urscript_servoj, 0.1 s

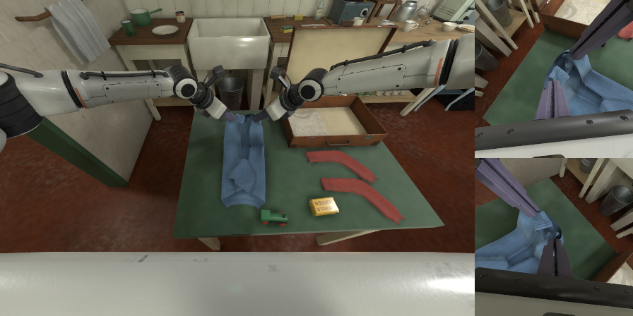R joints 106 28 -130 86 104 -21 3, 629 -78 137, 44 43 -79, 75 -66 5, 4. L joints 90 26 -104 81 84 -38 6, 632 22 138, 42 -44 -79, -78 -63 -6, 3. Torso joints 400. Base. Head 0 55. Camera 143 0 558, 57 0 -82, 0 -100 0
servoj([1.8446, 0.4801, -2.2768, 1.4946, 1.8072, -0.3717, 0.0478]) # right
rq_move(246) # right
servoj([1.5636, 0.4607, -1.8219, 1.4130, 1.4686, -0.6670, 0.1124]) # left
rq_move(248) # left
set_torso([0.400])
set_base([0.000, 0.000, 0.0000])
set_head([0.0000, 0.9600])

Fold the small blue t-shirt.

servoj([1.8699, 0.5321, -2.2630, 1.5933, 1.6639, -0.3785, 0.1837]) # right
rq_move(244) # right
servoj([1.5967, 0.5073, -1.8426, 1.5293, 1.3853, -0.6645, 0.2233]) # left
rq_move(244) # left
set_torso([0.402])
